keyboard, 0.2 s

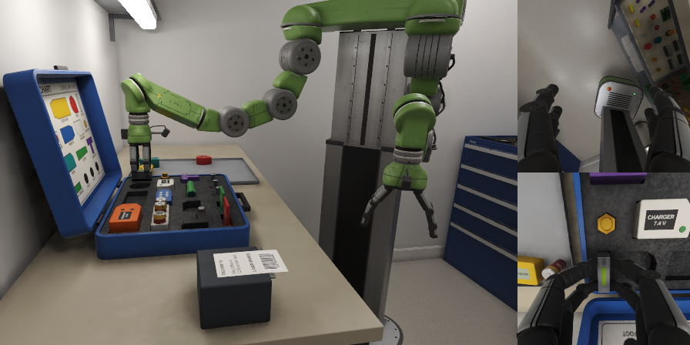R -361 295 1082, 0 100 1, 22 1 -97, 12, tips 19 -14 146, 18 14 147, -18 14 146, -18 -14 146. L 337 320 770, 0 100 0, -93 0 37, 126, tips 18 74 147, 18 -74 147, -18 -74 147, -18 74 147. Base. Camera 1225, 1 26 97, 100 -3 0

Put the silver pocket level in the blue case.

R> f4 s1 x12
